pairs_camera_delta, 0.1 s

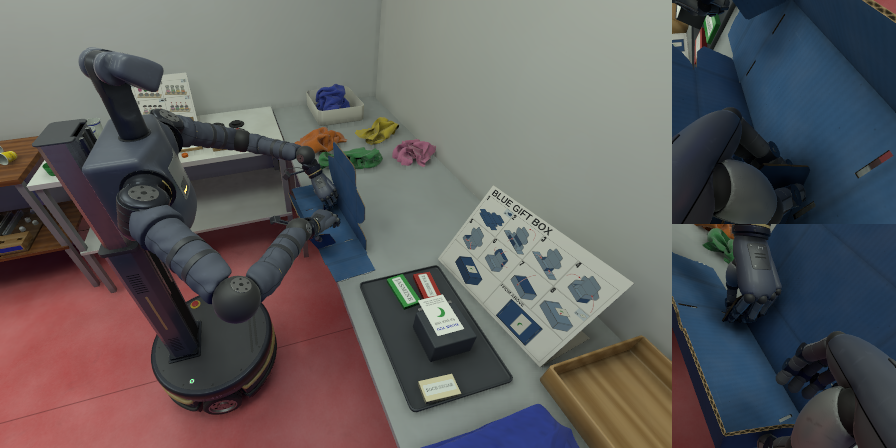R -43 23 1162, 17 49 86, 40 -83 39, 47, tips 14 14 124, 21 76 125, 4 76 125, -12 77 122, -27 79 109. L -31 -73 1366, 29 58 76, -40 -65 64, 0, tips 19 -35 124, 20 -49 125, 5 -44 122, -12 -44 120, -25 -48 109. Base. Camera 867, -2 -75 -66

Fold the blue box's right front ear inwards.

R: position x=-7 y=-17 z=+32 rotation rx=-8.5 ry=-7.7 rz=-2.1 grip=-4 thumb thumb_x=+2 thumb_y=+4 thumb_z=+0 ring ring_x=+0 ring_y=+0 ring_z=+0 little little_x=+0 little_y=-1 little_z=+0 | L: position x=-1 y=+14 z=+17 rotation rx=+0.3 ry=-0.8 rz=+1.3 thumb thumb_x=+0 thumb_y=-28 thumb_z=-12 index index_x=-1 index_y=+16 index_z=-7 middle middle_x=+0 middle_y=+2 middle_z=-1 ring ring_x=+0 ring_y=+0 ring_z=+0 little little_x=-3 little_y=-1 little_z=+0 | base forward=+0 left=+0 turn_left=+0.0
